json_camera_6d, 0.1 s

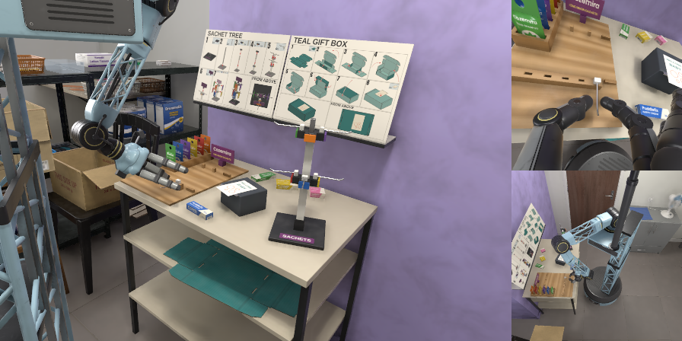R -327 25 1173, 55 47 69, 76 5 -65, 12, tips 0 -19 176, 30 124 157, 0 16 178, -30 124 157. Base. Camera 552, 7 -93 -37
{"arm": {"position": [-0.327, 0.025, 1.173], "rotation": [0.338, -0.883, 0.327, 0.761, 0.052, -0.647], "gripper": 0.012, "thumb": [0.000, -0.019, 0.176], "index": [0.030, 0.124, 0.157], "middle": [0.000, 0.016, 0.178], "ring": [-0.030, 0.124, 0.157]}, "base": [0.000, 0.000, 0.000]}

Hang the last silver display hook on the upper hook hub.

{"arm": {"position": [-0.322, 0.029, 1.178], "rotation": [0.338, -0.882, 0.327, 0.761, 0.052, -0.646], "gripper": 0.012, "thumb": [0.000, -0.020, 0.176], "index": [0.030, 0.124, 0.157], "middle": [0.000, 0.016, 0.178], "ring": [-0.030, 0.124, 0.157]}, "base": [0.000, 0.000, 0.000]}
